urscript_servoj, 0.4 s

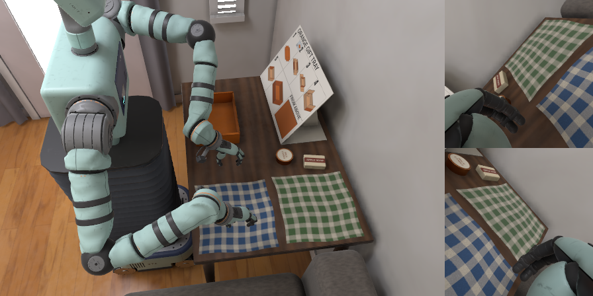R joints -5 46 3 122 -164 82 173, 388 -367 122, -1 2 -100, 100 7 0, 45, tips 12 11 104, 18 69 105, 3 68 105. L joints 101 0 -107 88 79 -83 148, 390 -142 122, -1 0 -100, -100 1 1, 46, tips 13 -10 104, 18 -69 105, 4 -69 105. Torso joints 297. Base. Camera 295 -790 1063, 7 60 -79, 99 -12 -1
servoj([-0.0910, 0.8046, 0.0532, 2.1301, -2.8691, 1.4337, 3.0180]) # right
rq_move(112) # right
set_thumb([0.012, 0.011, 0.104]) # right
set_index([0.018, 0.069, 0.105]) # right
set_middle([0.003, 0.068, 0.105]) # right
servoj([1.7651, 0.0014, -1.8715, 1.5321, 1.3821, -1.4522, 2.5811]) # left
rq_move(110) # left
set_thumb([0.013, -0.010, 0.104]) # left
set_index([0.018, -0.069, 0.105]) # left
set_middle([0.004, -0.069, 0.105]) # left
set_torso([0.297])
set_base([0.000, 0.000, 0.0000])

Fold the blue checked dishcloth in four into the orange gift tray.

servoj([-0.0864, 0.8060, 0.0448, 2.1397, -2.8833, 1.4441, 3.0266]) # right
set_index([0.018, 0.068, 0.105]) # right
servoj([1.7657, 0.0127, -1.8737, 1.5480, 1.3748, -1.4498, 2.5886]) # left
set_index([0.018, -0.068, 0.105]) # left
set_middle([0.003, -0.069, 0.105]) # left
set_base([0.000, -0.029, -0.0026])
